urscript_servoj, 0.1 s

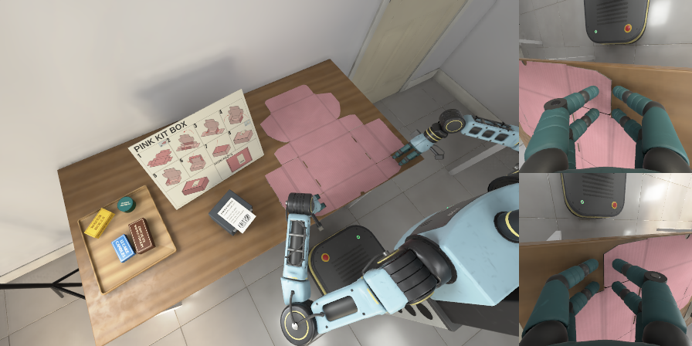R joints -1 75 -14 129 89 -72 -53, 343 -225 23, 0 43 -91, -1 91 43, 18, tips 19 -17 132, 19 17 131, -19 17 131, -19 -17 131. L joints -7 61 -3 129 81 -85 -54, 344 227 24, 0 -42 -91, 1 91 -42, 18, tips 19 17 132, 19 -17 131, -19 -17 131, -19 17 131. Torso joints 631. Base. Camera 225 535 898, 36 -21 -91, -48 -88 1
servoj([-0.0192, 1.3107, -0.2379, 2.2579, 1.5501, -1.2610, -0.9177]) # right
rq_move(214) # right
set_thumb([0.019, -0.017, 0.132]) # right
set_index([0.019, 0.017, 0.131]) # right
set_middle([-0.019, 0.017, 0.131]) # right
set_ring([-0.019, -0.017, 0.131]) # right
servoj([-0.1218, 1.0663, -0.0458, 2.2572, 1.4172, -1.4896, -0.9396]) # left
rq_move(214) # left
set_thumb([0.019, 0.017, 0.132]) # left
set_index([0.019, -0.017, 0.131]) # left
set_middle([-0.019, -0.017, 0.131]) # left
set_ring([-0.019, 0.017, 0.131]) # left
set_torso([0.631])
set_base([0.000, 0.000, 0.0000])

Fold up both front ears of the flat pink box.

servoj([0.0407, 1.2490, -0.2908, 2.2482, 1.5038, -1.3000, -0.8954]) # right
set_thumb([0.019, -0.017, 0.131]) # right
servoj([-0.1046, 1.0554, -0.0720, 2.2516, 1.4002, -1.4856, -0.9274]) # left
rq_move(215) # left
set_thumb([0.019, 0.018, 0.131]) # left
set_base([0.000, 0.000, -0.0001])
